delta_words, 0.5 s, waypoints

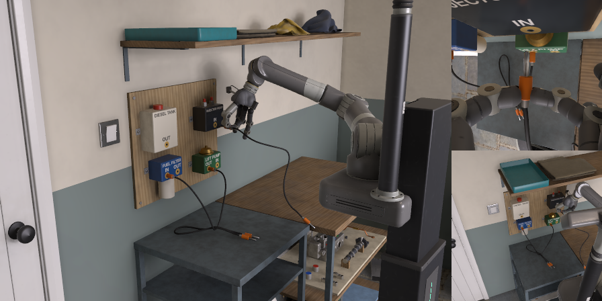R 9 416 1900, -48 88 -6, 54 35 77, 8, tips 0 -18 157, 30 93 177, 0 13 160, -30 93 176. Camera 1600, 0 26 97, 100 1 0

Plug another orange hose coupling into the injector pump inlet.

R left 4 down 1 away 4 tipaway 0 close 8t500509495i500495502m500485491r500496502
